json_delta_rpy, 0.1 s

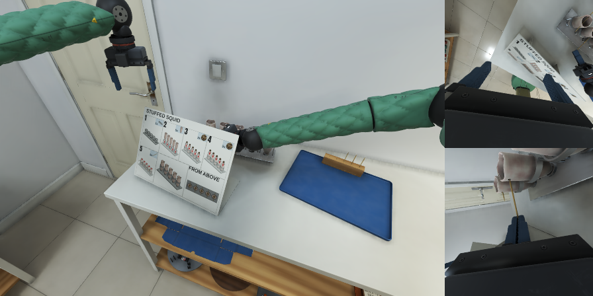R 847 18 122, 62 64 -45, -16 -46 -87, 2. L 806 300 374, 0 0 -100, 0 -100 0, 110. Base. Camera 151 2 635, 77 0 -63, 0 -100 0

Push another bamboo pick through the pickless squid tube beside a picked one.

{"right": {"position": {"x": 6.0, "y": -1.6, "z": -0.8}, "grip": 0.00}}
